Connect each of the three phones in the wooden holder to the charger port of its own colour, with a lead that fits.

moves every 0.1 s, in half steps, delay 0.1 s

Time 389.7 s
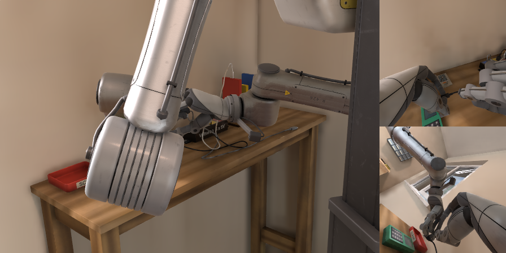C519 R479586483415553503449420468014t515529634i516572636m507547581r489543571e616570461 L465600485540586531568495427000t518459622i520439624m507452568r489454560e480558365

R485502479 L505476472515502470500
R494500490 L505478476515500472500
L503482480513500476500
L503484484509500482500
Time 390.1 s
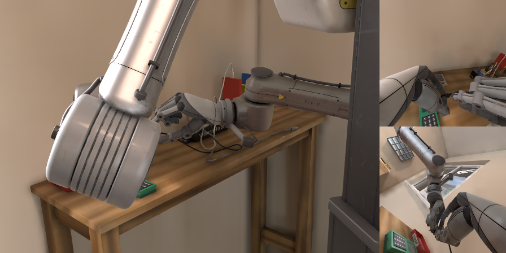C519 R476587479415553503448420468014t515529634i516572636m507547581r489543571e612571459 L466595480557571540566489426000t518459622i520439624m507452568r489454560e474549355

L502490490504500488500
hold
L502498498
hold
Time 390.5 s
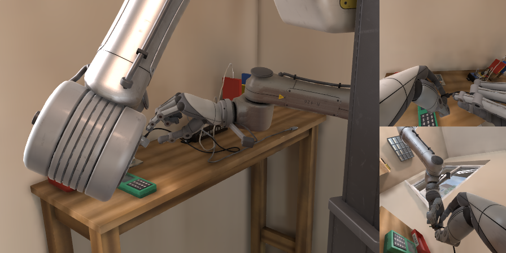C519 R476587479416553503448420468014t515529634i516572636m507547581r489543571e612571459 L466593479562566542565487425000t518459622i520439624m507452568r489454560e470545352

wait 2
R492504500502504506500e490500496
R482508499506508510500t500502500i500498500e480500491
R474512499506506510500t501505500i500495500e472498499
R472514501504504506500i500495500e468494507
